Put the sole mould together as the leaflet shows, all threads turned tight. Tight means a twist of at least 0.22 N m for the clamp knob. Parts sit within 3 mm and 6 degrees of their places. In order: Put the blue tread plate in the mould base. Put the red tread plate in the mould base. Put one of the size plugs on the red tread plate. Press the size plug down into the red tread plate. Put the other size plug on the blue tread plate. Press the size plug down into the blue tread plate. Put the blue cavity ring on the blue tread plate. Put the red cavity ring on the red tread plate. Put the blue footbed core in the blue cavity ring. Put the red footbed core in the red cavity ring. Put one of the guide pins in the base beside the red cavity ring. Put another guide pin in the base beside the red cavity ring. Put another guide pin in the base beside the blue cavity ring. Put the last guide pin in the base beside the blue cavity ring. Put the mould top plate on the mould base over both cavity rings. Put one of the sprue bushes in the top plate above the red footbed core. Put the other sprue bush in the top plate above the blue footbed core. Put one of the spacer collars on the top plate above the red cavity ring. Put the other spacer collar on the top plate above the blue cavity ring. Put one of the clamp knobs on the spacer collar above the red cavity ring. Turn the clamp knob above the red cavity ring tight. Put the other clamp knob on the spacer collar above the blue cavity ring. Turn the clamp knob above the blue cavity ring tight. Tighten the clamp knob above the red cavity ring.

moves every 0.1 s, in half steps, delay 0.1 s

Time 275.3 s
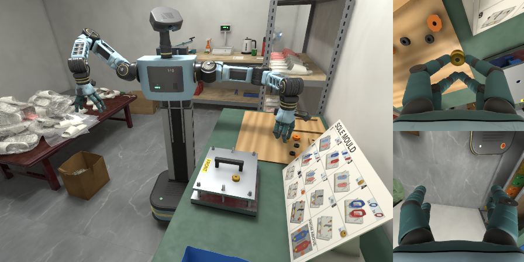C528 R359599503500600500599500488111t519434631i519566631m481566631r481434631e347523576 L585615444501600500431501428021t519517630i519479631m481495629r481506629e580568521

L345498442500554500500
L345500447500554500500
L345504451499554502500
L353510456499550502500
L370518462499544502500
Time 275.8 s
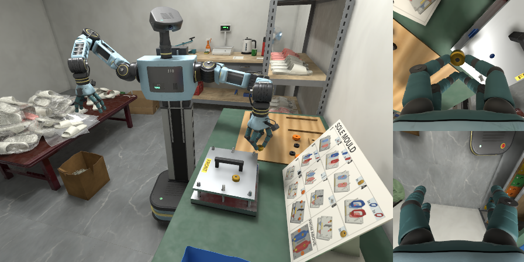C528 R359599503500600500599500488111t519434631i519566631m481566631r481434631e347523576 L554615432501600500409501458021t519517630i519479631m481495629r481506629e573573507

L400524471499534502500
L433528482499522502500
L463526491
hold
L496508500500502500500
